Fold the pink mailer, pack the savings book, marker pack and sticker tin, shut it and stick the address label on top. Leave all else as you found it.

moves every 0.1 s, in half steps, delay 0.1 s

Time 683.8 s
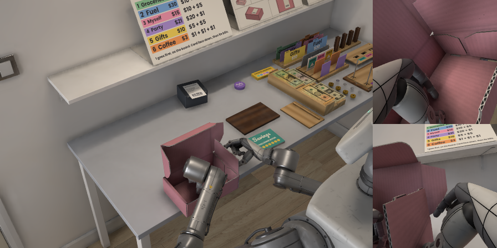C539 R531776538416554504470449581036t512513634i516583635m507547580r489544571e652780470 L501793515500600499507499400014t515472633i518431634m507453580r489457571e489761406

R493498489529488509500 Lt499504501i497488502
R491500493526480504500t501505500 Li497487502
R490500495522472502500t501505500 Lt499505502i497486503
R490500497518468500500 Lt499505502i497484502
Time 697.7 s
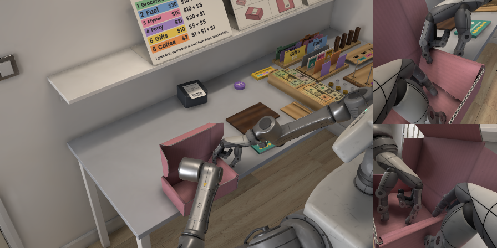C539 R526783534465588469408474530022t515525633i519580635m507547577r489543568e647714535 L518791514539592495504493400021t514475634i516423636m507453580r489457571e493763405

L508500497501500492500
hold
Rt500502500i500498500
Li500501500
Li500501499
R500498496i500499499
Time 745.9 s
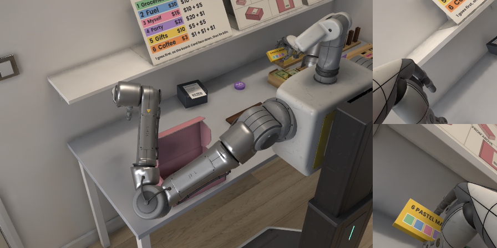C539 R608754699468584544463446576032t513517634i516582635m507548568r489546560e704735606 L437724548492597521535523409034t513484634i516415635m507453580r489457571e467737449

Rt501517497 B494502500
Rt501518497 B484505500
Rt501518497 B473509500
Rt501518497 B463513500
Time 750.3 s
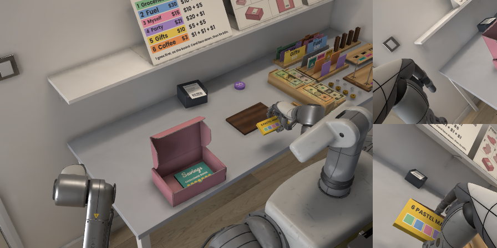C539 R576764568483595527457468584032t513517634i516582635m507548568r489546560e678735501 L417724450493597522530523407034t513484634i516415635m507453580r489457571e441737350

R427518423483496488500
R423508425487496491500
R418504426491496493500e419532531
R418502428493498493500e411532528
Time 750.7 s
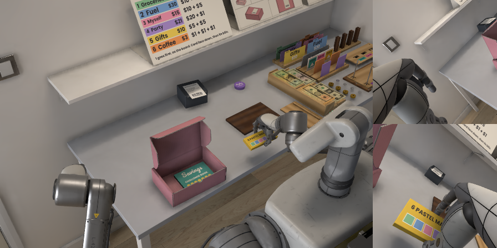C539 R560767552489598518453479586032t513517634i516582635m507548568r489546560e664742507 L417724450493597522530523407034t513484634i516415635m507453580r489457571e441737350

R418500430492498495500e405532523
R416500430492498495500
R416502432492498495500
R411502438
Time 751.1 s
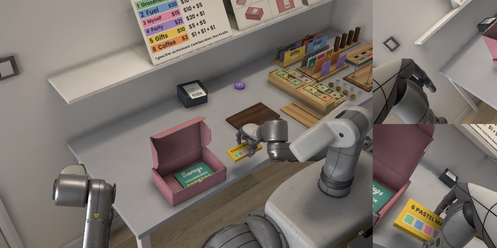C539 R542768537493599513451485586032t513517634i516582635m507548568r489546560e643749510 L417724450493597522530523407034t513484634i516415635m507453580r489457571e441736350

R409500443e391524502
R407500445e392516500
R407500445e392514494
R407502445e395512488
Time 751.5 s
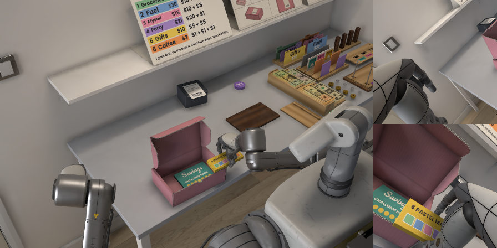C539 R520769525493599512451486586032t513517634i516582635m507548568r489546560e620754510 L417724450493597522530523407034t513484634i516415635m507453580r489457571e441736350

R414500450e403506485
R447498469
hold
hold
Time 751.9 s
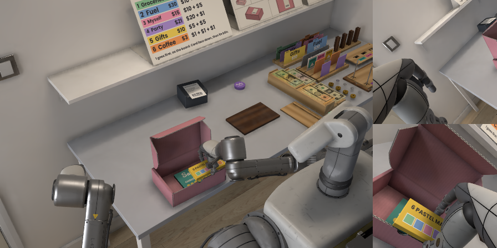C539 R510769519493599512451486586032t513517634i516582635m507548568r489546560e607755508 L416724450493597522530523407034t513484634i516415635m507453580r489457571e441736350

R506498501
hold
hold
R470508519
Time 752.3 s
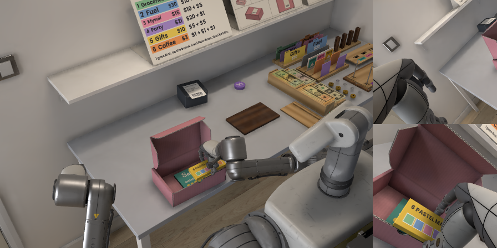C539 R510769519493599512451486586032t513517634i516582635m507548568r489546560e607755508 L417724450493597522530523407034t513484634i516415635m507453580r489457571e441736350

R444520539
R448536545492500497500
R468546539485500493500
R486556525485500493500e488496501
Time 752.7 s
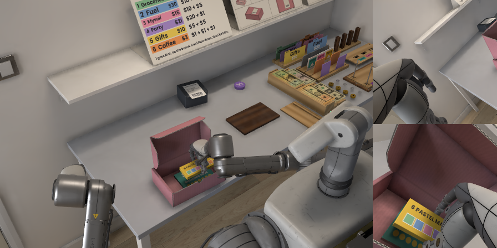C539 R500776527497600506451493587032t513517634i516582635m507548568r489546560e600753508 L416724450493597522530523407034t513484634i516415635m507453580r489457571e441736350

R495558512490500495500
R502546504
R504530500
R504522498500500502500
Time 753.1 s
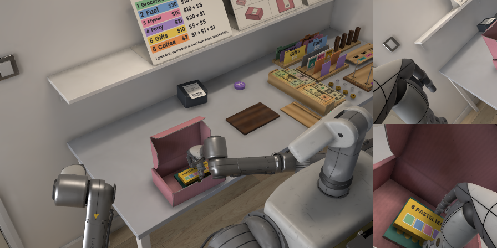C539 R500787529499600502451498587032t513517634i516582635m507548568r489546560e600754507 L417724450493597522530523407034t513484634i516415635m507453580r489457571e441736350

R502520498
R502512498
hold
hold
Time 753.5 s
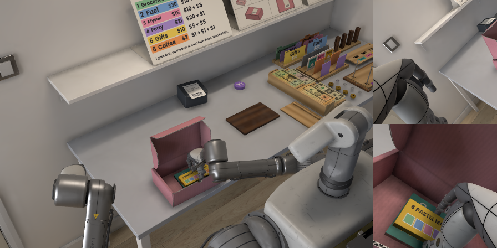C539 R500789528499600501451498587032t513517634i516582635m507548568r489546560e601755506 L417724450493597522530523407034t513484634i516415635m507453580r489457571e441737350

R502500500t502509499i501491499
Rt500499500i500499500
Ri500501500
Rt500499500
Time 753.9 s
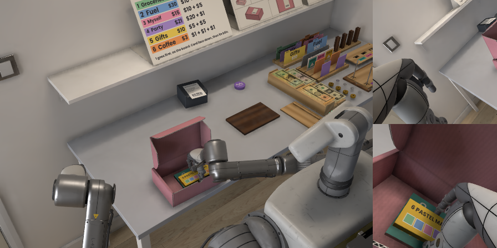C539 R499789529499600501451498587035t513515634i516584635m507548568r489546560e601755506 L417724450493597522530523407034t513484634i516415635m507453580r489457571e441737350

Ri500501500
Rt500499500
Rt499495500i500505500m500500501r500500501
Rt499494500i500507500m500499506r500498505
